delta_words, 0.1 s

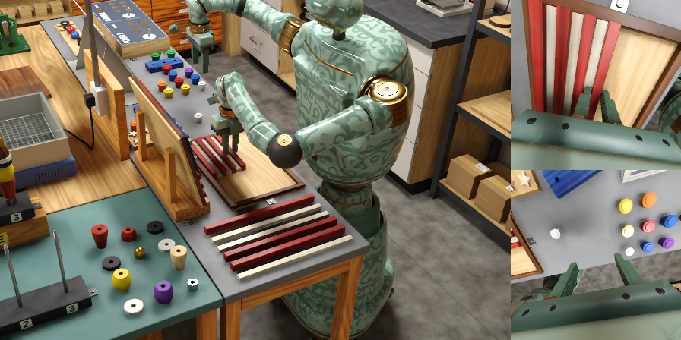R -153 947 1961, 0 100 0, -47 0 88, 67. L -42 1070 1641, 0 100 0, 88 0 47, 20. Base. Camera 1101, 2 57 82, 100 -3 0

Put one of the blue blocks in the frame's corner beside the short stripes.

R left 21 down 10 away 45 tipaway 0 L right 1 up 8 near 1 tipaway 0 open 10 B500500500
